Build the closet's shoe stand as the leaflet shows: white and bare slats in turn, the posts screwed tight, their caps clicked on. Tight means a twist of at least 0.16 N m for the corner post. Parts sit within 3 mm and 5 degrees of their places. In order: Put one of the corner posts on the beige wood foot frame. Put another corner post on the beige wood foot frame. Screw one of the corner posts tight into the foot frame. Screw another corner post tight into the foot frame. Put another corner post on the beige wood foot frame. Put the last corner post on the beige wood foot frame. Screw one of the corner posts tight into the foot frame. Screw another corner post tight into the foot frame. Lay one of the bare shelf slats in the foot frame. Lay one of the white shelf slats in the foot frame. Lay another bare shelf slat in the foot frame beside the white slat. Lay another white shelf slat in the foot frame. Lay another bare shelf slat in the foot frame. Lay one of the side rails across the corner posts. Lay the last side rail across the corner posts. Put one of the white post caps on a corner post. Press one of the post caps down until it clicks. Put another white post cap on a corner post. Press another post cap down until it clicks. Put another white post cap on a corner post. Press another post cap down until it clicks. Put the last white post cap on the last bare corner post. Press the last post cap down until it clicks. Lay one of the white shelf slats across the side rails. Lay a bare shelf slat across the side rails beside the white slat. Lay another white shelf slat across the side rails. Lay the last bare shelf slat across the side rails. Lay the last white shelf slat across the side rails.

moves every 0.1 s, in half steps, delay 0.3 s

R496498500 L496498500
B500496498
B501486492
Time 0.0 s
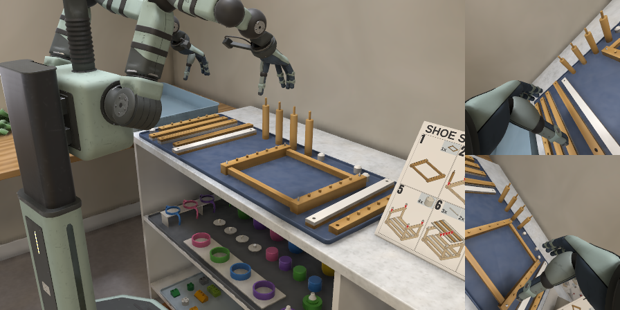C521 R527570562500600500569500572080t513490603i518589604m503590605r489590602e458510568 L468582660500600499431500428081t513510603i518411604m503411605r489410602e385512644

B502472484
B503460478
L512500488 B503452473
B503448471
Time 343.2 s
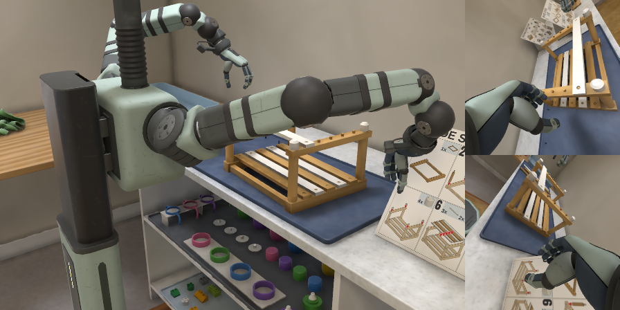C521 R590606492500600500488500599041t513512605i518566605m503566605r489567602e533549454 L501585633498600495405500531042t513488605i518434605m503433605r489433602e411542644

L461554584500534500500
L463564578502532501500
L467572571502528501500
L469578565500522500500
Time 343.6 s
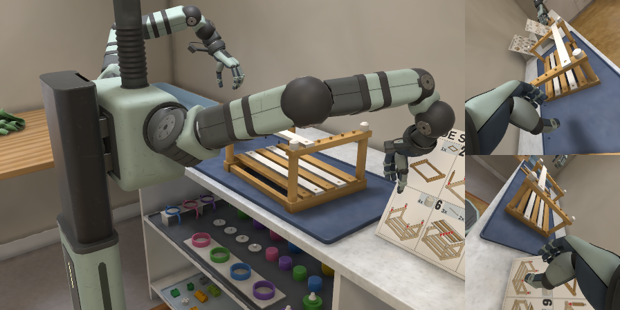C521 R590606492500600500488500599041t513512605i518566605m503566605r489567602e533549454 L493592652497600495417501555042t513488605i518434605m503433605r489433602e414544645

L472584560500518500500
L474590557500516500500
L475590551500514500500
L476588546503512499500
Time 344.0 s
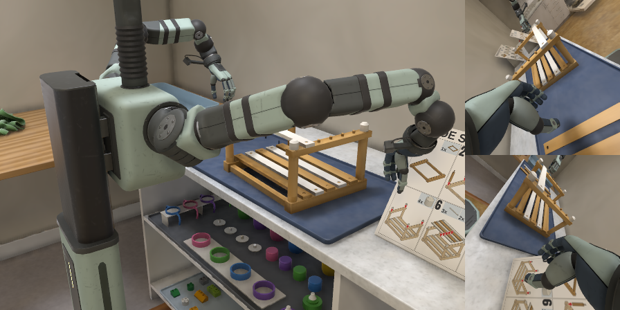C521 R590606492500600500488500599041t513512605i518566605m503566605r489567602e533549454 L485609667496600495429501570042t513488605i518434605m503433605r489433602e423548646

L481574538503510499500
L486554526500506500500
L490532515500504500500
L494514506
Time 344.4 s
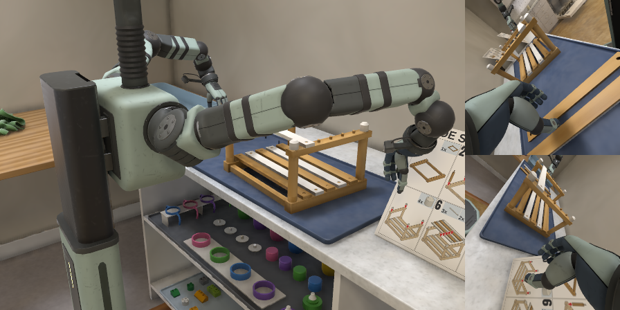C521 R590606492500600500488500599041t513512605i518566605m503566605r489567602e533549454 L480630679496600496437500578042t513488605i518434605m503433605r489433602e431557649

hold
hold
hold
hold
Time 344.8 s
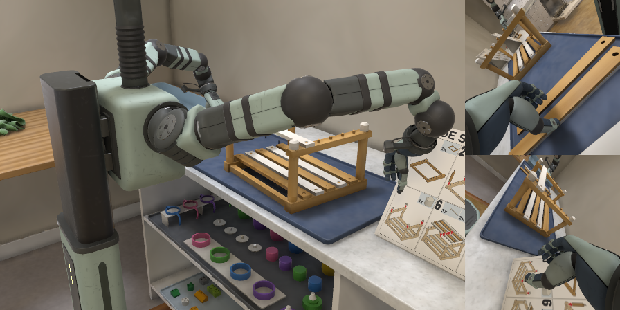C521 R590606492500600500488500599041t513512605i518566605m503566605r489567602e533549454 L479634682496600496439500579042t513488605i518434605m503433605r489433602e433561650

hold
L498498499
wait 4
L499500497
hold
L499498497
hold
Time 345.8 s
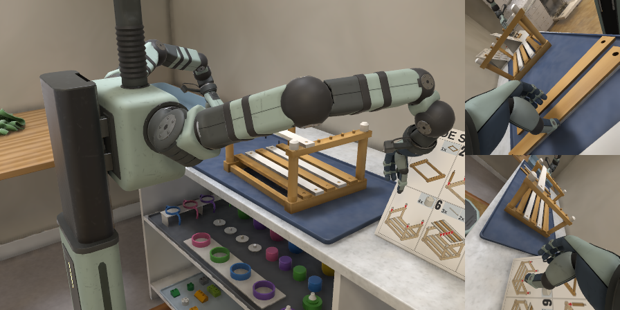C521 R590606492500600500488500599041t513512605i518566605m503566605r489567602e533549454 L479634682496600496439500579042t513488605i518434605m503433605r489433602e433561650

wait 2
L499518497
L502538497t500497500i500502500m500502500r500502500e513530501
L501544498499500497500t500494500i500505500m500506500r500505500e512536500
L500538500t500491500i500508500m500509500r500508500
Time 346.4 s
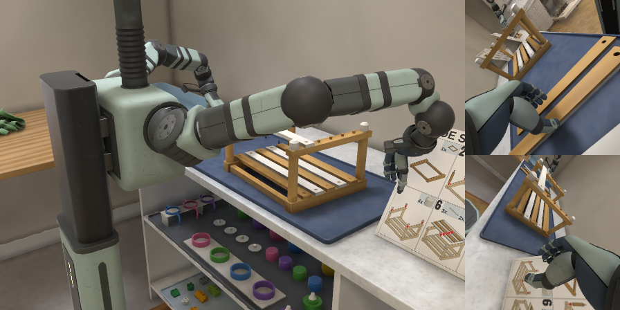C521 R590606492500600500488500599041t513512605i518566605m503566605r489567602e533549454 L479634681496600496439500579042t513488605i518434605m503433605r489433602e433562650

L498522499t500489500i500510500m500510500r500510500
Lt500496500i500505500m500506500
Lt500499499i500501499m500501499r500505500
Lt500492498i500502499m500501499r500501500
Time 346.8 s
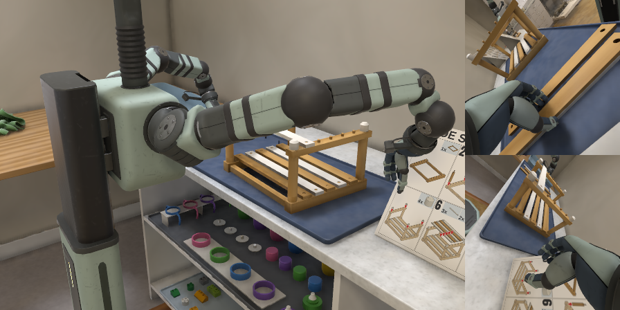C521 R590606492500600500488500599041t513512605i518566605m503566605r489567602e533549454 L480644681496600496439501579027t513481605i518441605m503441606r489441602e434568650

Lt501485497i499505499m500502499r500502499
Lt501483496i499507499m500504499
hold
Li500508498m501506498
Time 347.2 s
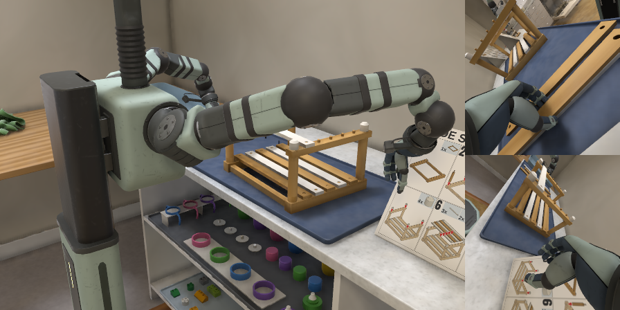C521 R590606492500600500488500599041t513512605i518566605m503566605r489567602e533549454 L480644681497600496439501579026t513481605i518442605m503442605r489442603e434568650

hold
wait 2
L497494498
L497476498
L498458499
